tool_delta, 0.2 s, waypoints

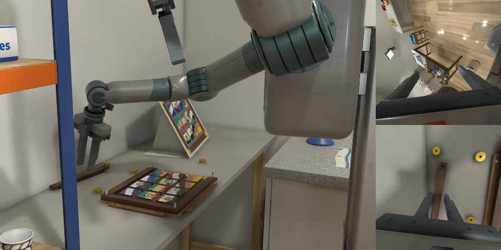R -341 487 1473, -22 96 15, 81 27 -53, 39. L -31 20 775, 22 64 -74, 20 71 67, 128. Base. Camera 539, 0 23 97, 100 -1 0

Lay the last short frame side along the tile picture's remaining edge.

R500500504501500501500 B500500500
